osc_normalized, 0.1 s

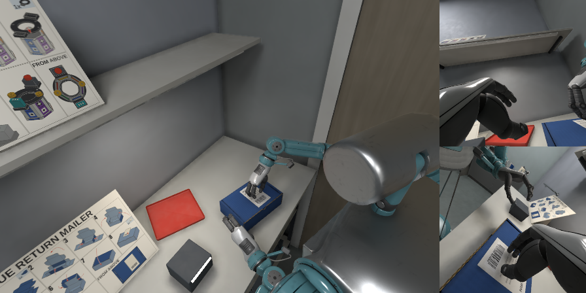R 502 -66 96, 0 3 -100, -4 100 3, 26, tips 15 26 124, 21 67 126, 4 67 125. L 414 121 147, 83 -32 -45, -55 -37 -75, 50, tips 15 -15 125, 21 -79 126, 4 -79 125. Base. Camera 18 421 881, 66 -43 -61, -59 -81 -6

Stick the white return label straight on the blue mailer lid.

[-0.051, -0.003, -0.008, 0.000, 0.000, 0.000, 0.45, 0.000, 0.000, 0.000, 0.000, 0.000, 0.000, 0.000, 0.000, 0.000, 0.000, 0.000, 0.000, 0.000, 0.000, 0.000, -0.03, 0.000, 0.000, 0.000, 0.000, 0.000, 0.000, 0.000, 0.000, 0.000, 0.000, 0.000, 0.000]
